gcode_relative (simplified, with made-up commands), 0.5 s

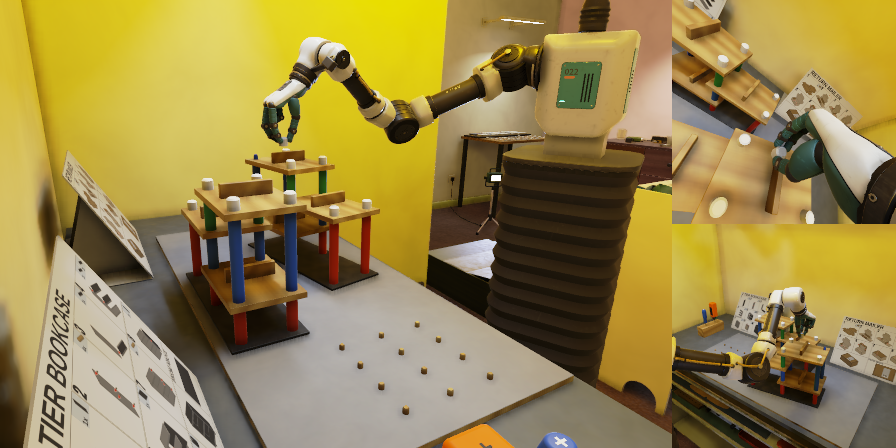R 513 -574 325, -2 0 -100, 90 -44 -2, 12, tips 15 32 124, 24 58 126, 6 60 124, -10 43 56, -22 42 51. Base. Camera 1352 179 450, -78 -55 -30, -58 82 1

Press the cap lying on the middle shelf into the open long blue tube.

G91 G1 X-12.4 Y-93.6 Z-21.9 A0.9 B-1.5 C0.2 S0.2
